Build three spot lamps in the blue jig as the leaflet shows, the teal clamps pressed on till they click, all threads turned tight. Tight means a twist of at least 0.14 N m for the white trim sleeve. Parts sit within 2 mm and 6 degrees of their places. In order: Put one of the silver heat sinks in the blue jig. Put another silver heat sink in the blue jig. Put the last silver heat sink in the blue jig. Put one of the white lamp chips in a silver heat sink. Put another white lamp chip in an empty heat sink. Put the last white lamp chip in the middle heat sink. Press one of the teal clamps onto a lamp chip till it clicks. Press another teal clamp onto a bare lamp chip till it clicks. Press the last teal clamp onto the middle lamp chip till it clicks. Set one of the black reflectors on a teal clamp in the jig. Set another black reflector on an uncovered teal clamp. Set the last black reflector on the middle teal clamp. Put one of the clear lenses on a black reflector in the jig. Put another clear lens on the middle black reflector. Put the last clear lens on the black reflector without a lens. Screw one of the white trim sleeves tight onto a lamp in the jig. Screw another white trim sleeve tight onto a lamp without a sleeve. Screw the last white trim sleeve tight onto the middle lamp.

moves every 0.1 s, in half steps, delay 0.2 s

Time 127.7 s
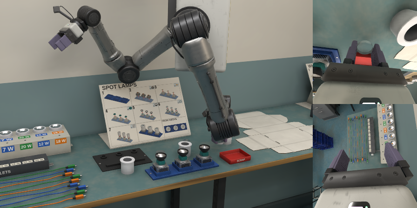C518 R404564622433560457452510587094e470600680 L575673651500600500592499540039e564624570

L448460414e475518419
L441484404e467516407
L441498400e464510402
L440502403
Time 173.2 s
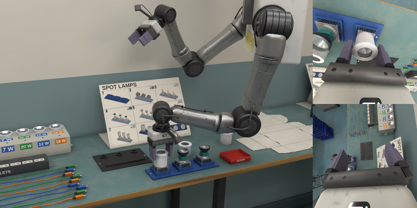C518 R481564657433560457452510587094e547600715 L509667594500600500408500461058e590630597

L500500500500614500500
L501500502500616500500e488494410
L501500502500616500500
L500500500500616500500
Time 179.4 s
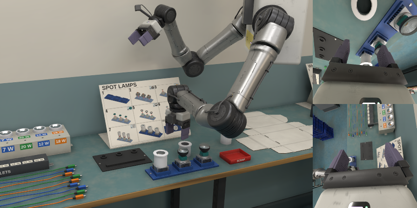C518 R481564656433560457452510587094e547600715 L527657623500600500574500432073e562611549

L531506549499458498500
L528516542499462498500e531532547
L520542530500474500500
L515564521
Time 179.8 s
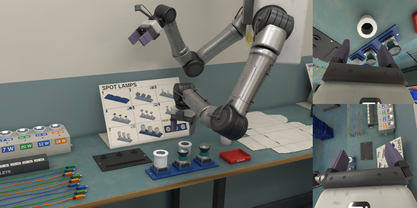C518 R481564657433560457452510587094e547600715 L533657634501600500590499457073e566617559

L507560510
L502536504
hold
L499504498
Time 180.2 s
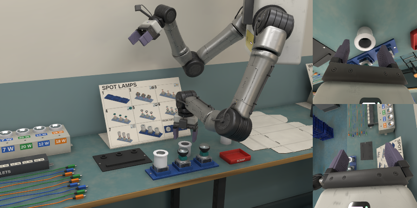C518 R481564657433560457452510587094e547600715 L536669638500600500593500464073e571622564

hold
hold
L500514500
L502530499
L502536499
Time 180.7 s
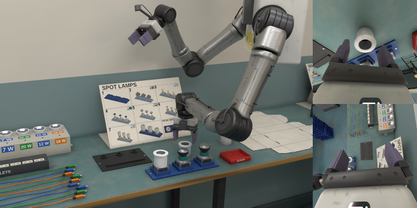C518 R481564656433560457452510587094e547600715 L536669638500600500593500464073e571622564

L500530500
L500518500
hold
hold
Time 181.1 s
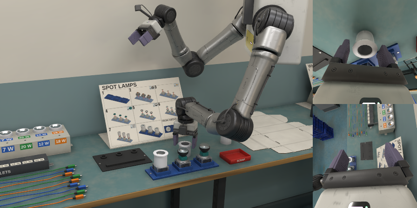C518 R481564656433560457452510587094e547600715 L536675638500600500593500464073e572622565

L499498498500500500482
hold
hold
hold
hold
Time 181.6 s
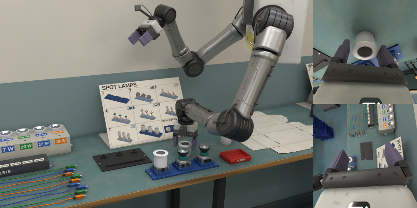C518 R481564656433560457452510587094e547600715 L536676637500600500593500464072e573622565

hold
hold
L500500500500500500495
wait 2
L500478500
L500452500
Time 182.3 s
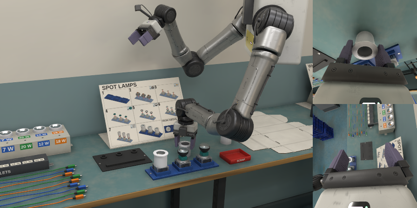C518 R481564656433560457452510587094e547600715 L536676637500600500593500464058e573622565

L499422498
L503408496
L511414486500494500500
L520432477498486501500
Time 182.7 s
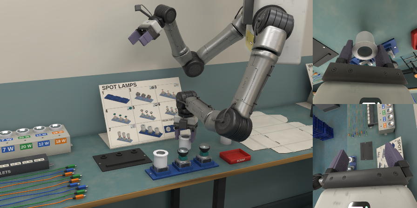C518 R481564656433560457452510587094e547600715 L536662637500600500593500464058e570621563

L521458474499474498500
L517476480500466500500
L515488481500464500500
L517490480500462500500
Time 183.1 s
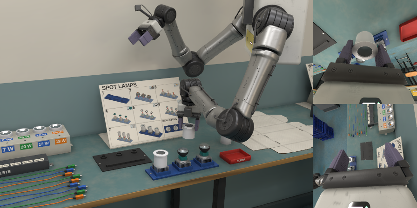C518 R481564656433560457452510587094e547600715 L539653633500600500597500476058e572620560

L518492478500462500500
L518494478500462500500
L519496475500462500500
L521498474500462500500e546510493
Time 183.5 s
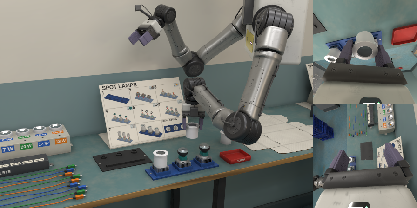C518 R481564657433560457452510587094e547600715 L543650628500600500600500506058e580622557

L522500473500462500500
L522500473499462498500
L521498471497462499500
L521498471498462501500
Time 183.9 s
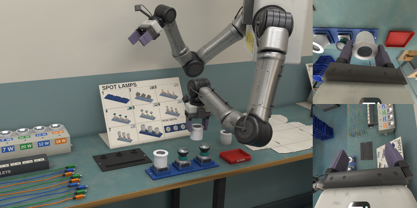C518 R481564657433560457452510587094e547600715 L547650624500600500595500530058e587624556

L522500473500462500500
L522502473500464500500
L518502478500468500500
L512504483500474500500
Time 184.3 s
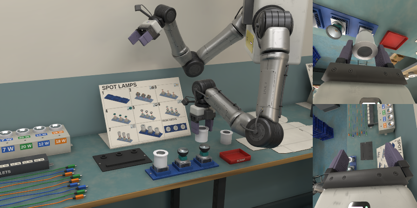C518 R481564656433560457452510587094e547600715 L552650617500600500582500557058e598624553

L508508489500484500500
L504510494
hold
L500502500
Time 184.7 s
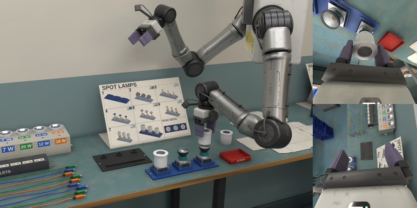C518 R481564657433560457452510587094e547600715 L554652615500600500574500567058e603624552

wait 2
L500502500
L500506500
L502512499
L502518499
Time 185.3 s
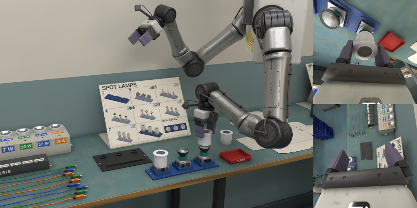C518 R481564656433560457452510587094e547600715 L554652615500600500575500567058e603624552

L502522499
L500524500
L500532500
L500538500
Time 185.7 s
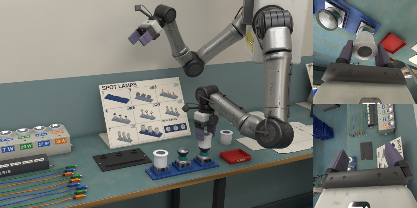C518 R481564656433560457452510587094e547600715 L554655615500600500575500567058e604624552

L500536500
L498528501
L500522500
L500516500
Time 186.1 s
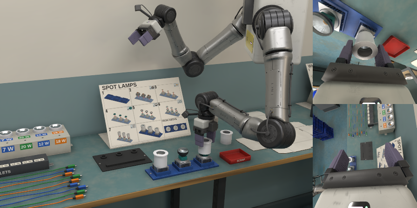C518 R481564656433560457452510587094e547600715 L554663615500600500575500567058e606624551

hold
L500504500
hold
hold
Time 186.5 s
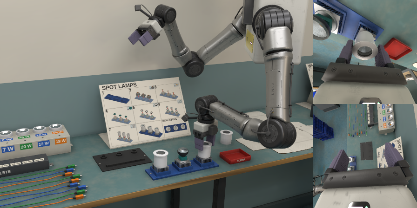C518 R481564656433560457452510587094e547600715 L554666614500600500575500567058e606624551

L501502502500540500500
L499502503500580500500
L498502501500602500500
L501502502500602500500
L501502502500604500500
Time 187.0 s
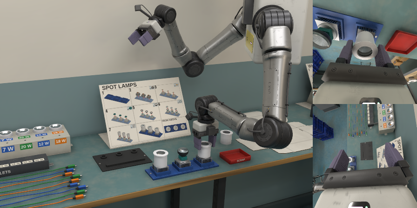C518 R481564656433560457452510587094e547600715 L554666615500600500593500537058e601622548

L501502502500604500500
L501502502500604500500
L501502502500604500500
L501502502500604500500e452474484
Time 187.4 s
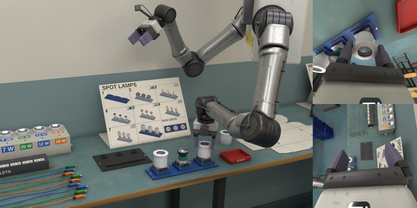C518 R481564656433560457452510587094e547600715 L554666614500600500594500467058e588616541

L501502502500602500500
L501502502502602499500
L501502502502602499500
L501502502500602500500
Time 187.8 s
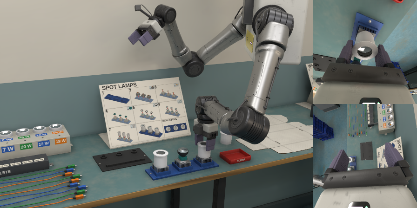C518 R481564656433560457452510587094e547600715 L554666615500600499548500412058e578611537

L501502502500596500512
L503502501500562500500
L502502499500526500500
hold
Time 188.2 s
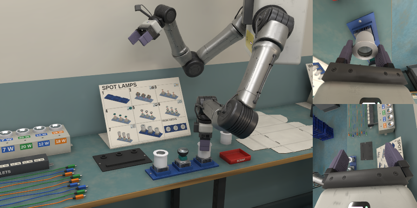C518 R481564656433560457452510587094e547600715 L554666615500600500480500402061e567604536

L498500501500492500500
L498498501500454500500
L501500502500416500500
L503500501500394500500e555532506
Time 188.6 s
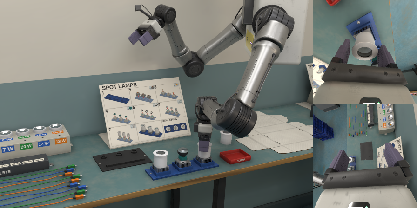C518 R481564656433560457452510587094e547600715 L554666615500600500482500402070e567604535

L500500500500388500500
L500500500500388500500
L500500500500388500500
L500500500500390500500
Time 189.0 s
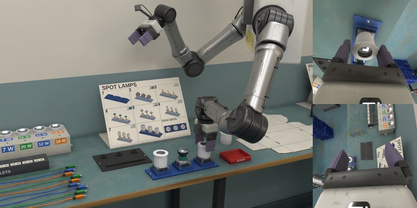C518 R481564657433560457452510587094e547600715 L554666615500600500561500421070e579611537

L500500500498390501500
L500500500498388501500
L500502500499388503500e569534535
L500502500501388502500
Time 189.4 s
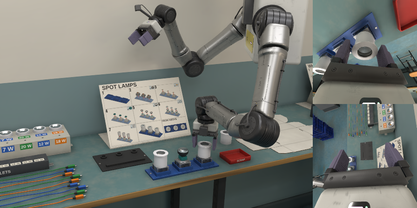C518 R481564656433560457452510587094e547600715 L554666615500600500599499487070e590617541

L501500502500390500500
L498498501500390500500
L498500501500388500500
L502502499500388500500
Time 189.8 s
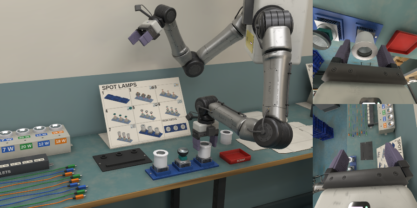C518 R481564656433560457452510587094e547600715 L554666615500600500585500553070e601622548

L503502501498390501500
L500500500498390501500
L498498501500390500500
L500500500500388500500
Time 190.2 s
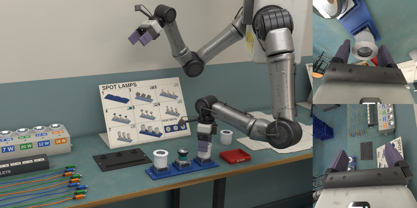C518 R481564656433560457452510587094e547600715 L554666615500600500522500597070e615627560

L500500500498390501500
L501500502498390501500
L498500501500390500500
L500500500500388500500
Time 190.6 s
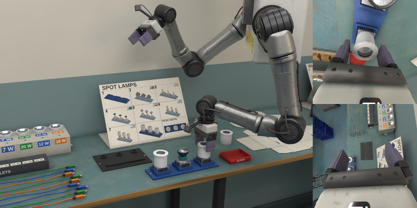C518 R481564657433560457452510587094e547600715 L554666615500600500439500579070e630629584

L500500500498388501500e525484590
L501500502498390501500e514488554
L498500501498396501500e502498513
L499500498500432500500e500502496
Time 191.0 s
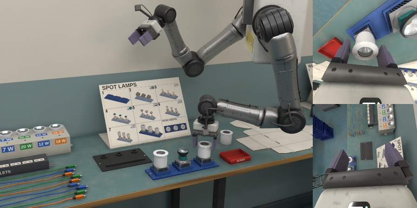C518 R481564657433560457452510587094e547600715 L554666615500600500401500513070e635626603

hold
L500498500500496500500
L498500501500500500484
L498500501
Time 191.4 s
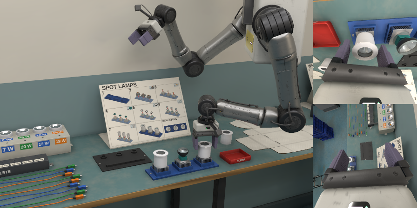C518 R481564656433560457452510587094e547600715 L554666614500600500402500482070e635626602

hold
hold
hold
hold
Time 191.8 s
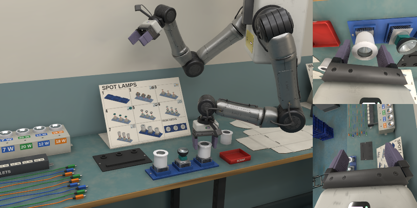C518 R481564656433560457452510587094e547600715 L554666615500600500402500482061e635626602

L500500500500508500500
L500500500500544500500
L500500500500584500495e478514412
L500500500500606500500
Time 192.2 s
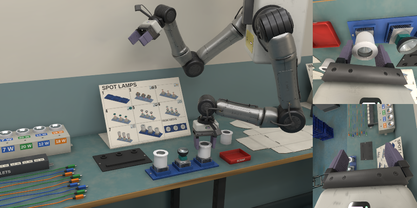C518 R481564657433560457452510587094e547600715 L554666615500600500400500494058e634627599

L500500500500612500500
L500500500500612500500
L500500500500612500500e445498395
L500500500500610500500
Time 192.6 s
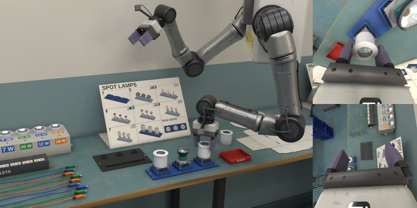C518 R481564656433560457452510587094e547600715 L554666615500600499418501557058e629629583

L500500500502610499500
L501500502502610499500
L501500502500612500500
L499500503500612500500
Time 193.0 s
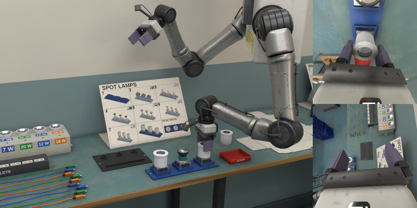C518 R481564656433560457452510587094e547600715 L554666614500600500491500600058e614627559

L499500503500610500500
L501500502500610500500
L500500500500612500500
L500500500500612500500
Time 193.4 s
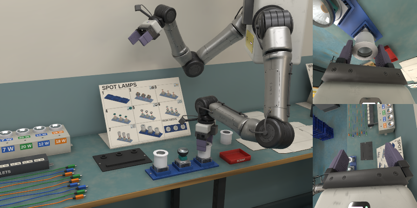C518 R481564656433560457452510587094e547600715 L554666615500600500565501576058e600622547

L500500500500610500500
L500500500500610500500
L500500500500612500500
L500500500500612500500
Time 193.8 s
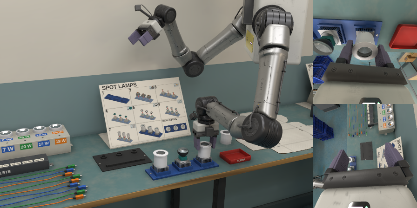C518 R481564656433560457452510587094e547600715 L554666615500600500600500508058e586615540

L501500502500612500500
L500500500500610500500
L501500502500612500500
L500500500500610500500
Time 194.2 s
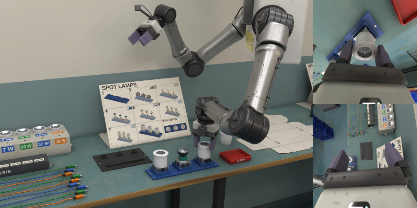C518 R481564656433560457452510587094e547600715 L554666615500600500582500443058e577611537

L500500500500610500500
L500500500500612500500
L501500502498604501500
L500498500500568500500
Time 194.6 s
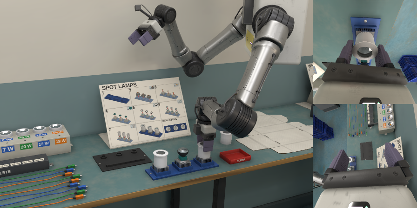C518 R481564656433560457452510587094e547600715 L554667615500600500518500402058e567604535

L500498500500528500500
hold
hold
hold
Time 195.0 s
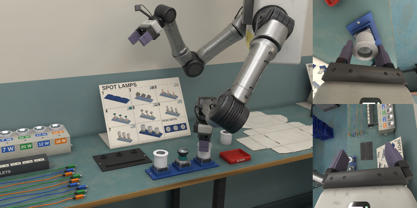C518 R481564656433560457452510587094e547600715 L554667614500600500477500403058e561600536

hold
L501498502
hold
hold
L501498502500500500512
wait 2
L500500500502500499500
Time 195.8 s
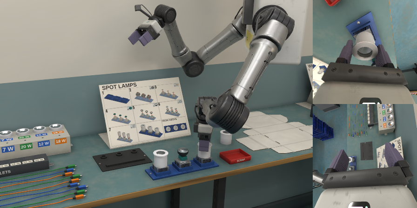C518 R481564656433560457452510587094e547600715 L554666615500600499478499403061e561601536

hold
hold
L500500500500476500500
L500500500500434500500
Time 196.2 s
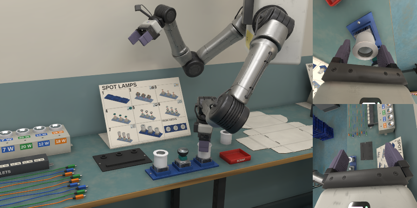C518 R481564656433560457452510587094e547600715 L554666615500600500478500403070e561601536

L502500499500402500500
L502500499500390500500
L501500502500388500500
L498500501500388500500
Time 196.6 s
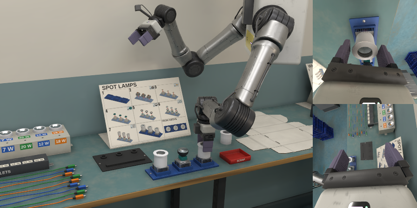C518 R481564656433560457452510587094e547600715 L554666615500600500535500406070e568605535

L500500500500388500500
L500500500500390500500
L500500500498390501500
L501500502498390501500e562534520
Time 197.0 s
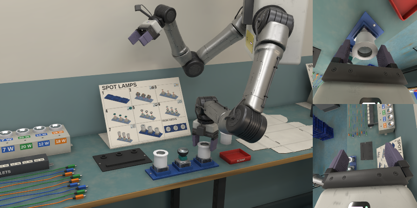C518 R481564656433560457452510587094e547600715 L554666615500600500591500459070e578611537

L501500502500388500500
L502500499500388500500
L499500498500388500500
L500500500500390500500
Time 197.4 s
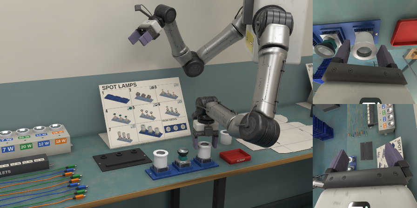C518 R481564657433560457452510587094e547600715 L554666615500600500596500526070e587616540

L501500502500390500500
L501500502498390501500
L500500500498388501500
L500500500498388501500
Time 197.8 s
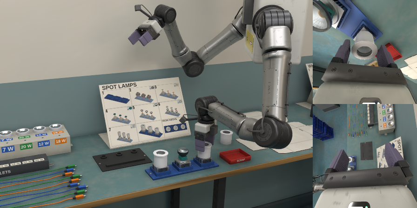C518 R481564656433560457452510587094e547600715 L554666615500600500541500591070e604623550

L500500500500390500500
L500500500501390502500
L498500501499390503500
L501500502498390501500
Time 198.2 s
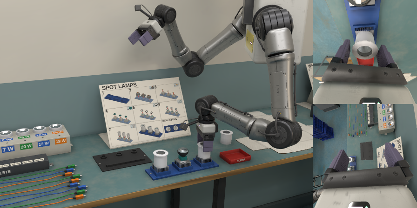C518 R481564657433560457452510587094e547600715 L554666615500600500464500593070e618628564

L499500503500388500500
L500500500500388500500
L500500500500390500500e541492605
L500500500498390501500
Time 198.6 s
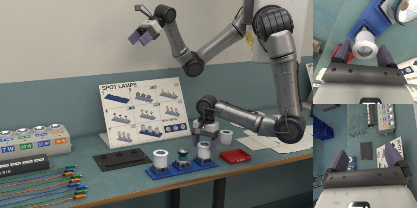C518 R481564657433560457452510587094e547600715 L554666615500600500409500540070e630629585

L498500501498414501500
L501500502498454501500
hold
hold
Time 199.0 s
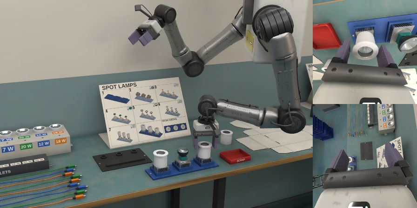C518 R481564657433560457452510587094e547600715 L555666615500600500401500484070e635627600

L498500501500502500485
L498500501
hold
hold
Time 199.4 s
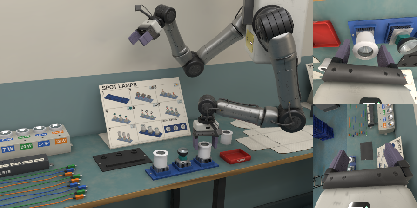C518 R481564657433560457452510587094e547600715 L554666615500600500402500482070e635626602

hold
hold
L500500500500500500495
hold
